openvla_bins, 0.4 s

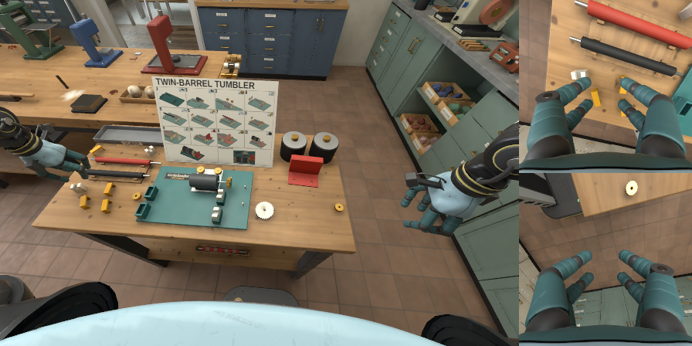R 361 96 432, 0 58 81, 29 -78 56, 35, tips 19 -26 131, 19 26 131, -19 26 131, -19 -26 131. L -572 -2 583, -3 46 89, 98 -17 12, 38, tips 18 27 131, 19 -27 131, -19 -27 131, -19 27 131. Base. Camera 583, 0 -58 -81

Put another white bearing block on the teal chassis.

127 128 128 128 128 128 80 128 128 128 128 128 128 128 128 128 128 128 128 92 131 147 132 124 122 91 128 128 128 128 128 128 128 128 128 128 128 128 128 128 128
